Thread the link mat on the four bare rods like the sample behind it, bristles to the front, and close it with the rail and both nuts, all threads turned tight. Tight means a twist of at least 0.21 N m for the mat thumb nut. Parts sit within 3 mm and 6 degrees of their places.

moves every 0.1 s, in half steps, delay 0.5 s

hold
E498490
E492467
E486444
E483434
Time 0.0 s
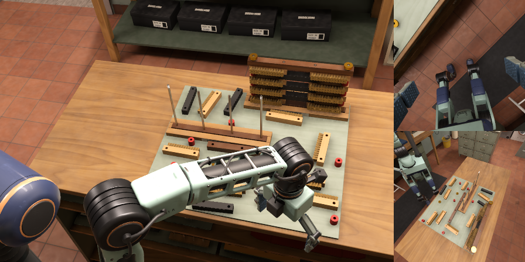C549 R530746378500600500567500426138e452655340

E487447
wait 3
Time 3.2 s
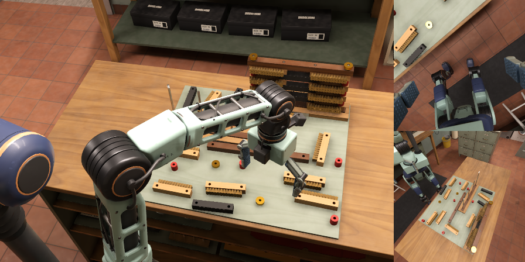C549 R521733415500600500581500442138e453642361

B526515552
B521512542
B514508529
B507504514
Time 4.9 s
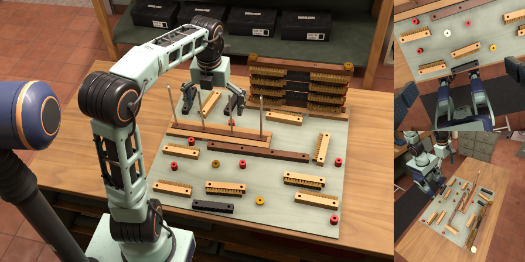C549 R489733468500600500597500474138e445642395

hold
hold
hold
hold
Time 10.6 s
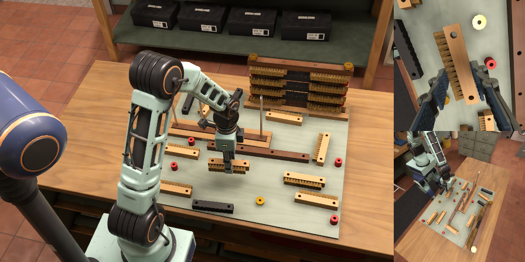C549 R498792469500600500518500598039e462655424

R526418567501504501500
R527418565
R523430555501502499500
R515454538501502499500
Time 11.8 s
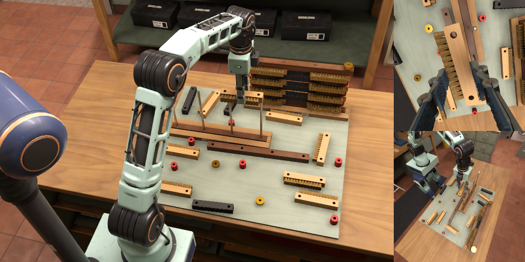C549 R511751501500600500524500597039e463660430

R511508534500502500500
R508508528
R507508518
R503512509
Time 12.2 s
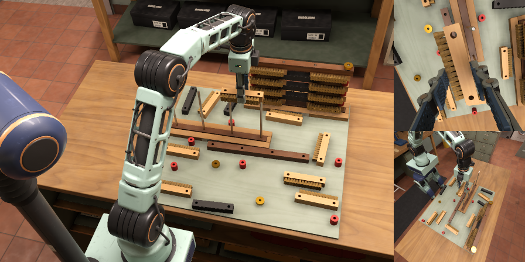C549 R512752504500600498526502597039e465662433

R500516503
R500518500
R500518500
R500520500
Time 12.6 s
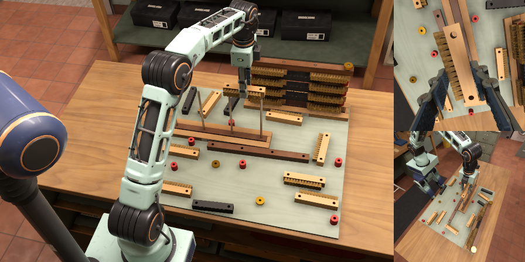C549 R514753509500600498526502596039e466668439

R500518500
R500510500
hold
hold
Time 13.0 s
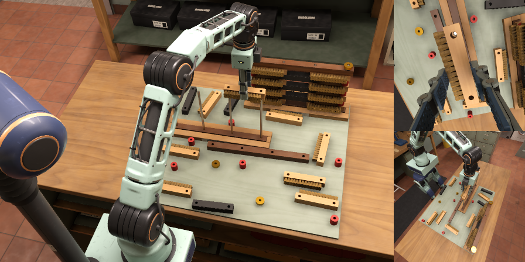C549 R514757510500600498526502596039e466668439

R500512500
R500530500
R500554500
R500574500
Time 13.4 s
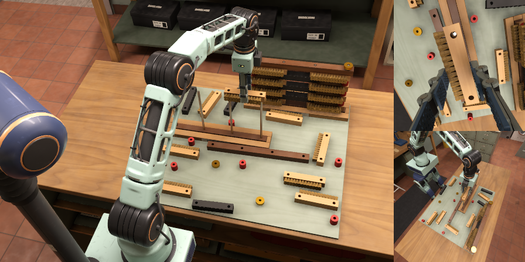C549 R514760510500600498526502596039e467669440

R500590500
R500592500
R500596500
R500594500
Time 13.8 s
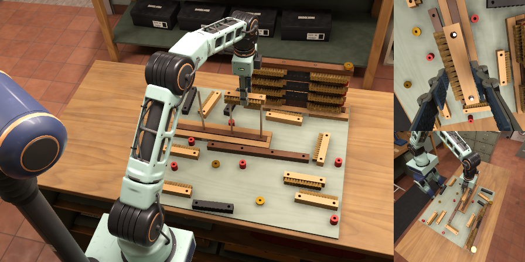C549 R514766510500600498526502596039e467670441

R500594500
R500588500e507540527
R500572500
R500552500
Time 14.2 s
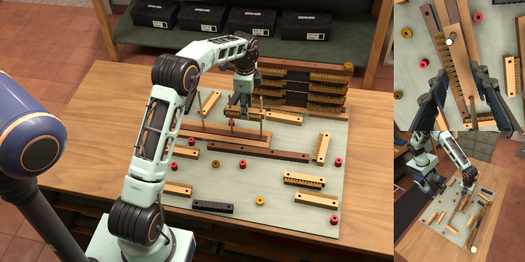C549 R514789510500600498526502596039e470677446

R500534500
R500520500500500500513
hold
hold
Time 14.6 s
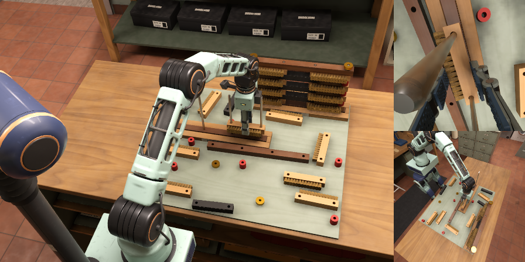C549 R514805510499600498526502596039e472686451

hold
hold
hold
R500482500
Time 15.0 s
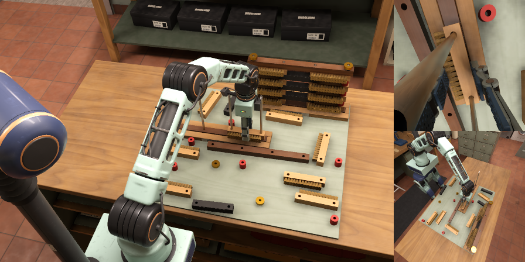C549 R514810510500600498526502596045e473689453

R500458500
R500424500
R500398494
R500386477
R502398453
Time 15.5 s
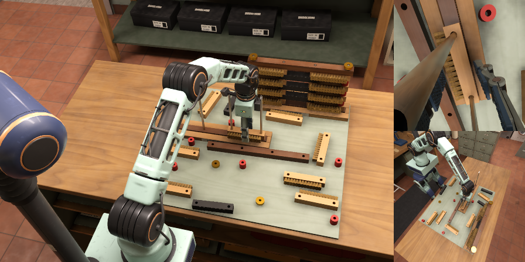C549 R514810510500600498526502596052e473688452

R504440421
R504484393499500501496e487438440
R502514378e489448443
R504526381500500500500
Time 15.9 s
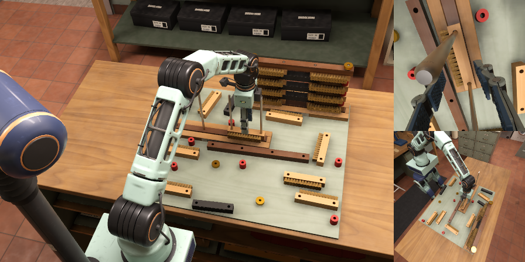C549 R514792509500600498526502596052e470676445

R517532383500502500500
R535534393
R563538419
R590538446500500500500
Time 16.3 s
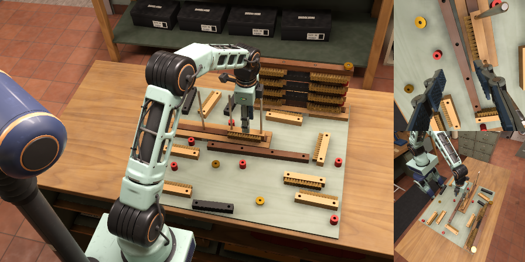C549 R515781490500600499526501596048e467662432

R609538472
R618534489
R617532497e570562518
R608528499e562562515
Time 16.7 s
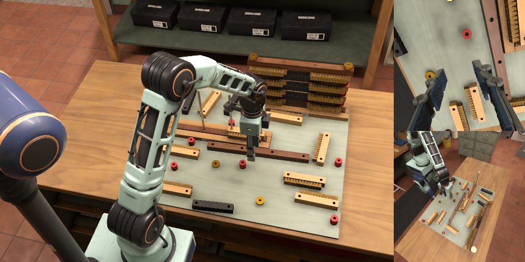C549 R520789466500600499527501596048e472659424

R581522500501502499500e547548508
R554514501
R527506502
hold
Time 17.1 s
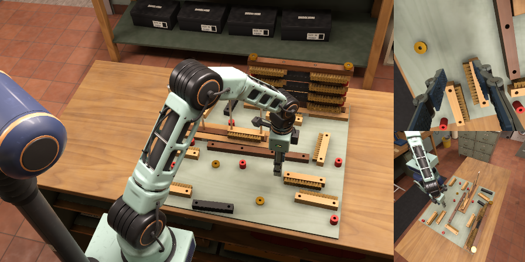C549 R543796460499600499527501596048e489670426

hold
hold
R500520500500498500500
R501542499
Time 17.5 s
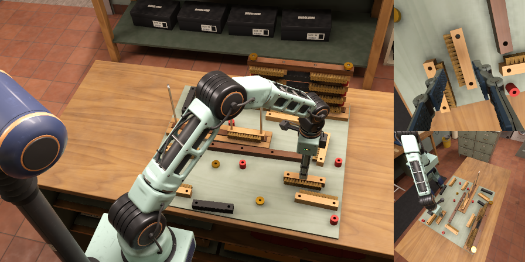C549 R559801459499600500528501596048e497679427

R501560499500498500500
R500562500
R500552500
R500532500
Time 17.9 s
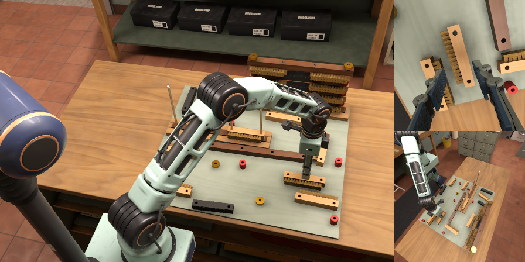C549 R560801459500600500528500596048e497679427

R500512500
hold
hold
hold
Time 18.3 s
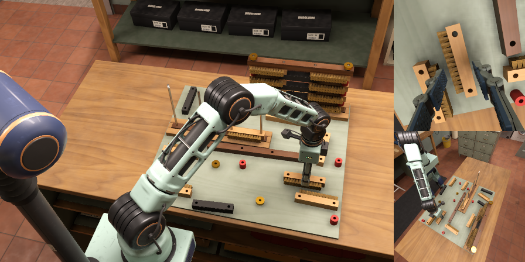C549 R560814459499600500526500596048e501686429

hold
R500500500500500500460
R500500500500500500460
R500500500500500500460
R500500500500500500460
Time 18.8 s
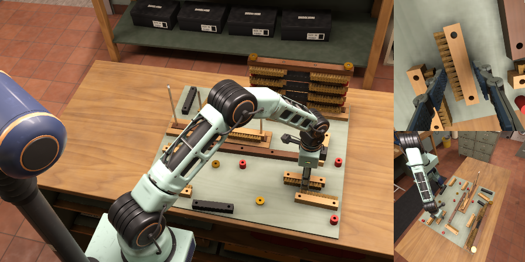C549 R560816459500600500526500596048e501687430

R500500500500500500490
R500500500500500500490
R496490501500500500490
R493472504
R473454515
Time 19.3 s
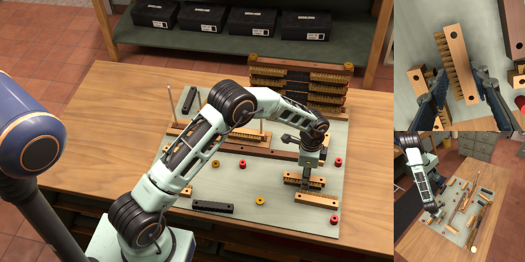C549 R560816459500600500526500596040e501687430

R442440532
R415436547
R403436555e423446516
R400442555e423454516
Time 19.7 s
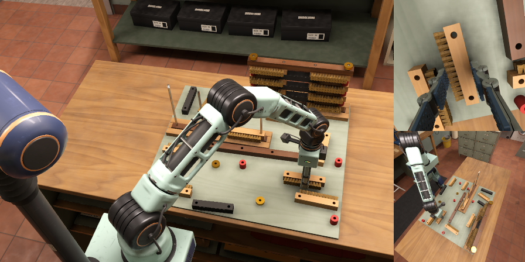C549 R559814460500600500527500596039e500685429

R400444555
R402444554
R402444554499502501500
R400444555
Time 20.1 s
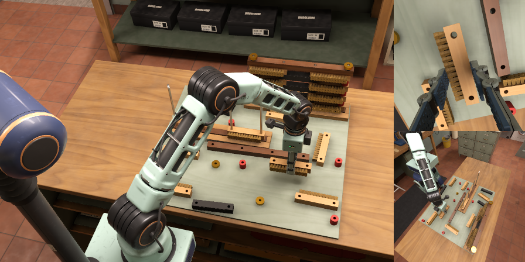C549 R543800469501600500526500596039e487673431

R400444555
R403444555
R402444557501500501500
R400446555
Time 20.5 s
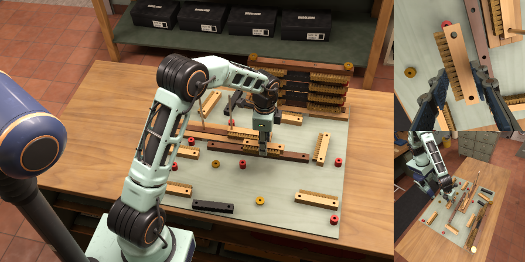C549 R521788481500600500527500596039e471664432

R400444555e448488501
R402444554500502500500
R400444555
R405446554
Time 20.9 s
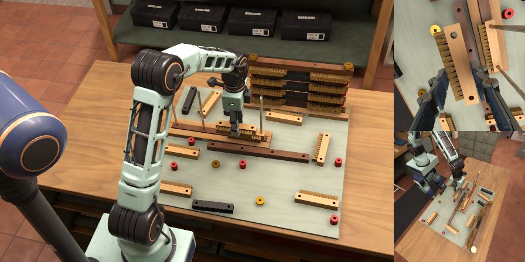C549 R500776494500600500527500596039e459659431

R403444555
R417454547
R443470530
R467482518
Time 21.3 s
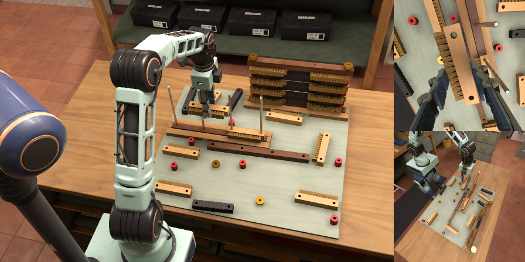C549 R478764506501600500528500596039e449657431

hold
hold
hold
hold
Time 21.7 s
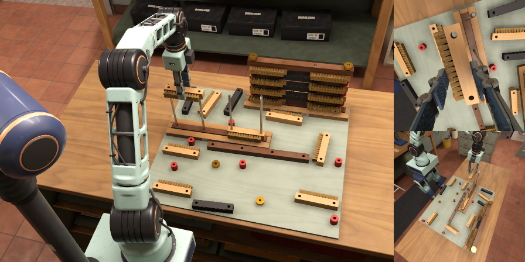C549 R460754516501600500528500596039e443658433

R504500518500498500500
R508500537500494500500
R509504541
R508504531
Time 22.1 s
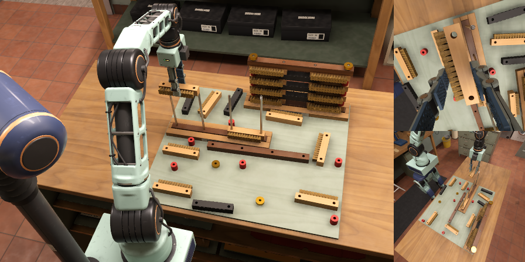C549 R459753517500600500528500596039e442658434

R505508517
R503514506
R500520500
R499520499
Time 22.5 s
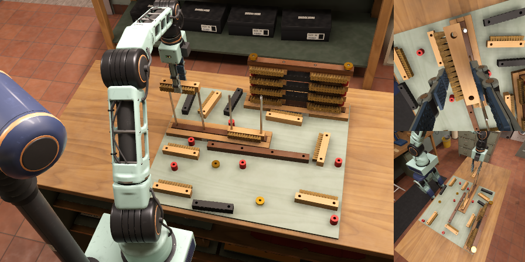C549 R461753524500600499526501597039e443663439

R500518500
R500516500
R500510500
R500504500
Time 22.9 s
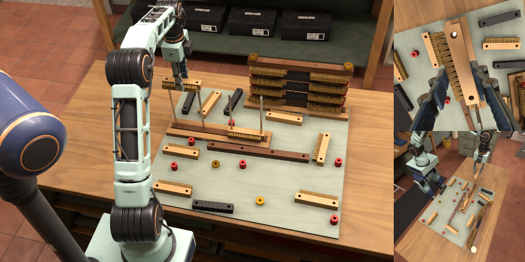C549 R461756525500600500526500597039e444665441

hold
hold
R500512500
R500528500
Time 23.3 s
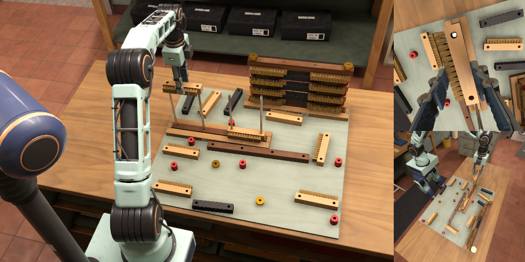C549 R461760525500600500526500597039e444665442

R500554500
R500576500
R500588500
R500592500e497532528
R500594500e497536531
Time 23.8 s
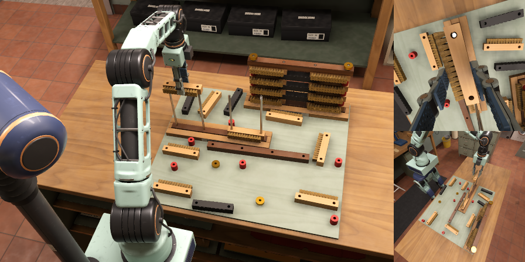C549 R461763525500600500526500597039e444666442

R500594500500500500500e501538533
R500592500e502540531
R500588500
R500572500
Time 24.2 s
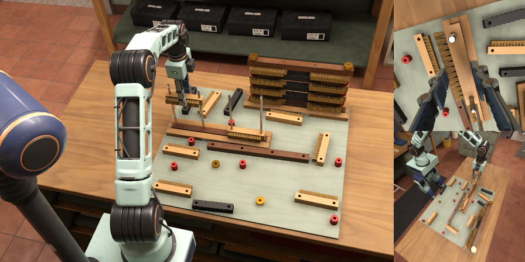C549 R461778525500600500526500597039e444672448

R500554500
R500532500
R499518499500500500513
R500508500
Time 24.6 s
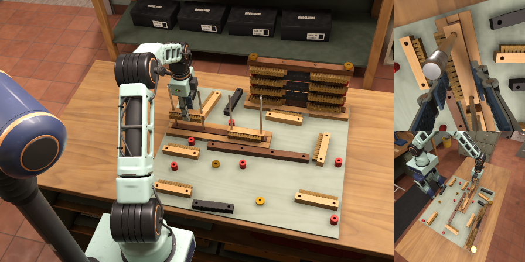C549 R461799525500600499526501597039e445681455

hold
hold
hold
hold
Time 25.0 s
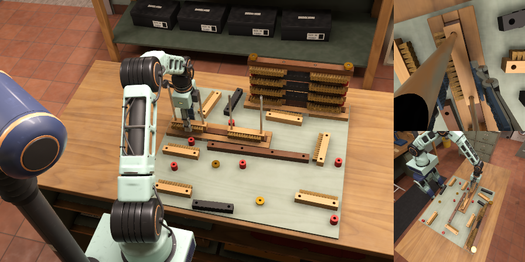C549 R461810525500600499526501597039e445685458

R500482500
R499460499
R499428499
R499404496
R493392482
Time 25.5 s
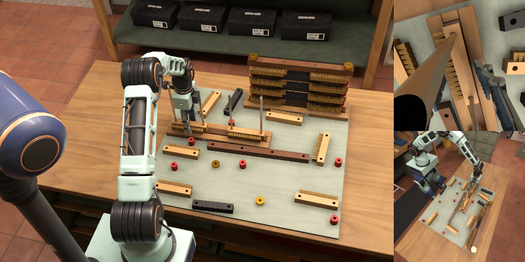C549 R461810525500600499526501597052e445686458

R485406459499502499500
R474456430497512494500e464442449
R464514409494526489485
R460548402490542481500
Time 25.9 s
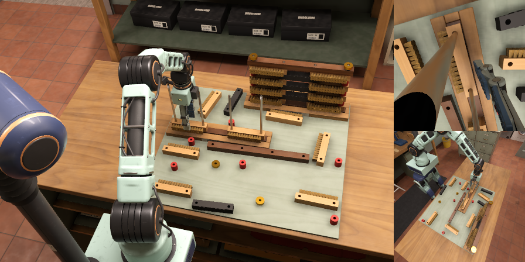C549 R461799525500600500526500597052e445678452

R463556402486554474500
R465556403483554474500
R466554410485550479500
R475540435489534486500
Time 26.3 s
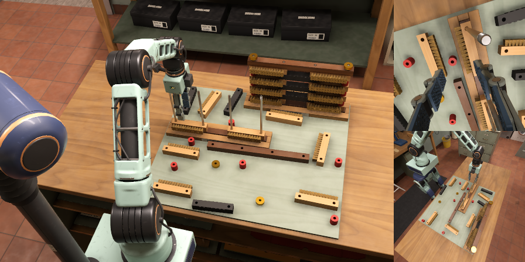C549 R457785513503600499532500595052e438665441

R484526457492520491500
R493512479
hold
hold
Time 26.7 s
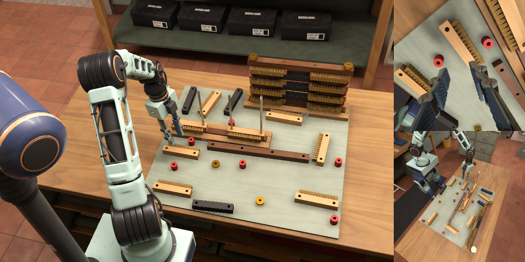C549 R448796492517598485565500576037e423667441

hold
R499520501
R499542501
R500560503e488538531
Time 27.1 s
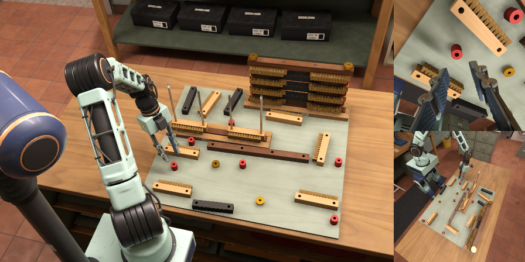C549 R445801484520596479574500567037e419668441

R500564503
R499550501500500500500
R500530500
R500514500
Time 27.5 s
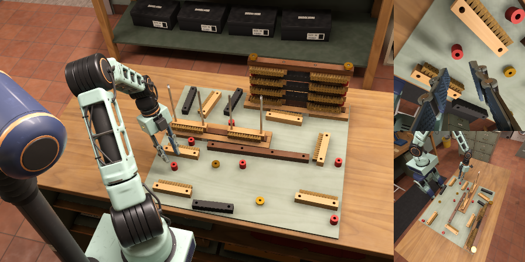C549 R445804484520596478574500567037e419671444

hold
hold
hold
R500500500500500500463
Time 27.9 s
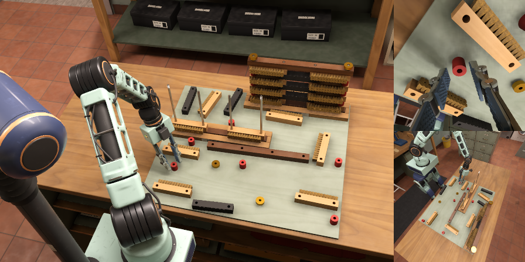C549 R445816484520596478575500567037e417678450

hold
hold
hold
hold
hold
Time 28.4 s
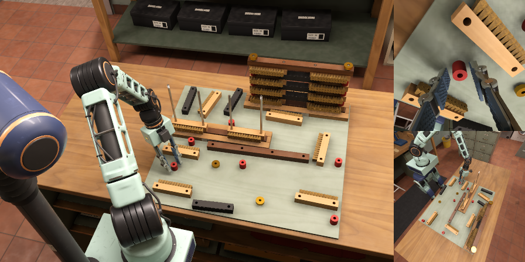C549 R445817484519596478575500567036e417678450

R500490500
R500474503
R498450516500492500500
R497426534500480500500
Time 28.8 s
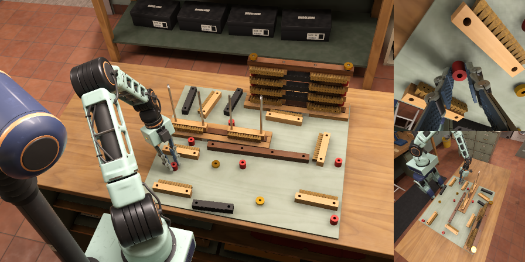C549 R445817485519596478575500567023e417678450

R494408551500466500500
R494404559499452499500
R495404566499442499500
R493404568500438500500e509470472
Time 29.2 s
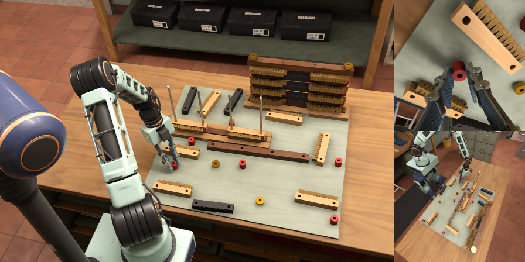C549 R445813485520596478574500567022e418675447

R495406566500436500500e510472473
R493404568500434500500e516474476
R493406568500434500500
R495404569500434500500
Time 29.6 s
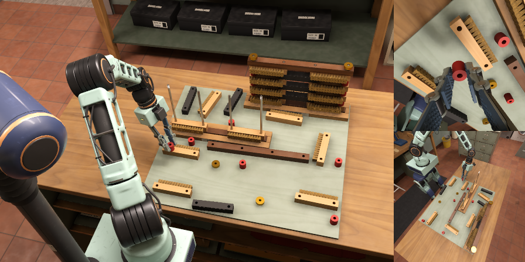C549 R444793497525596485551500586022e420667440

R493408568500440500500
R493412568500448500500
R494442556500462500500
R495484535500474500500
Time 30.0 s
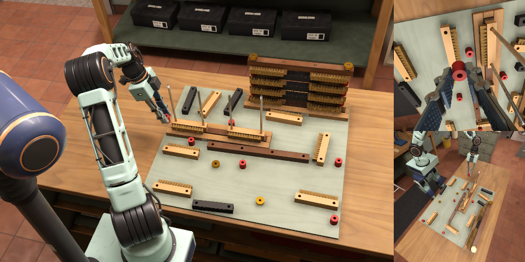C549 R442772512529596499504500600022e423661435

R498512516500486500500
R500510506
hold
R500500500
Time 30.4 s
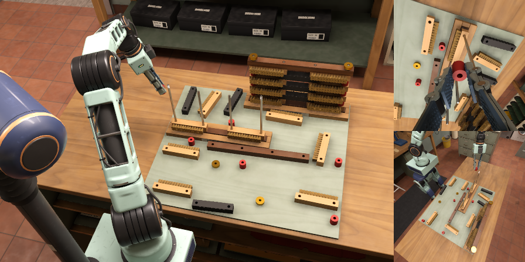C549 R441753526527596511463500593022e428660435

hold
R507500502
R518500504503500500500
R525502506
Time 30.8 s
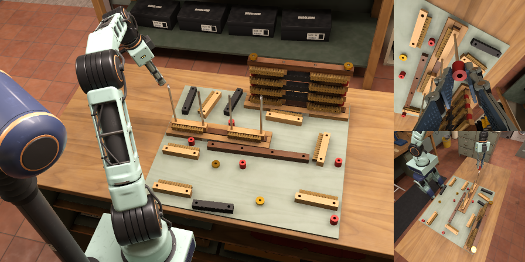C549 R441753529526596513455500589022e428661436

R524504505
R514508503
R506514500
R503518500
R500520500
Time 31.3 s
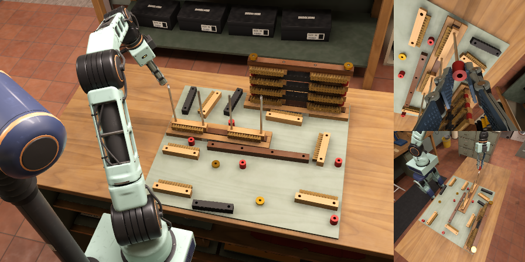C549 R443753530526596514455499589022e430661436

R500520500
R500520500
R500514500
hold
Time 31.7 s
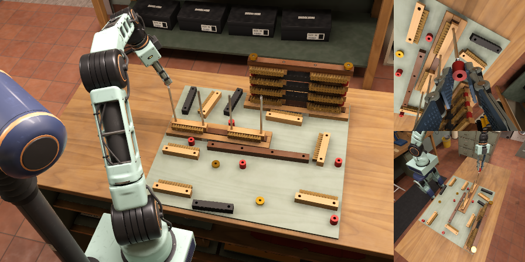C549 R446755530526596514455499589022e430661437

hold
R500500500
hold
R500508500
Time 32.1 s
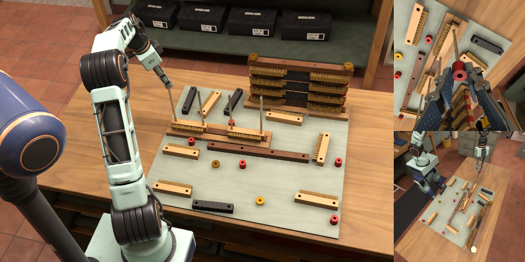C549 R446760530526596514455499589022e430662438

R500522500
R500546500
R500572500
R500590500
R500598500e485536534
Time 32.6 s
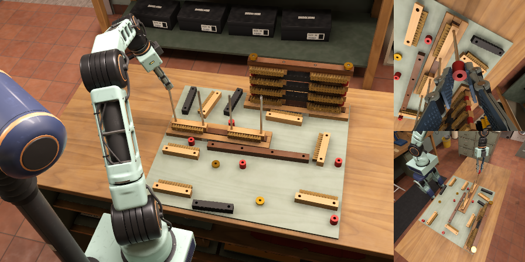C549 R446760531526596514455499589022e430663438

R499598501500500500500
R500600500
R500590500
R500572500
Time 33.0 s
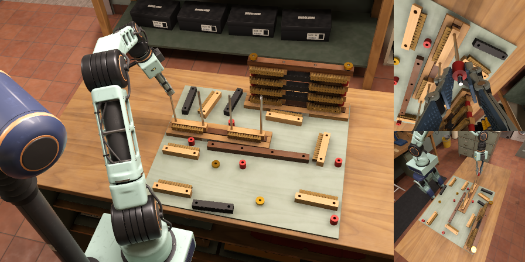C549 R446772530526596514455500589022e429667443

R500550500
R500530500
R500514500500500500513
R500506500
